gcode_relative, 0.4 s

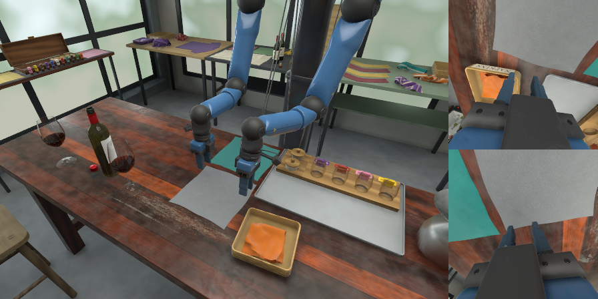R 541 -127 73, 0 0 -100, 100 6 0, 38. L 587 106 99, 19 4 -98, -97 -13 -19, 37. Base. Camera 1130 426 724, -64 -49 -59, -60 80 -1

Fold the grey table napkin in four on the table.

T1 G91 G1 X45.5 Y9.9 Z-3.7 A0.4 B0.0 C0.9 S38.0
T2 G91 G1 X2.6 Y-49.4 Z-23.9 A-1.6 B8.0 C-1.8 S36.7
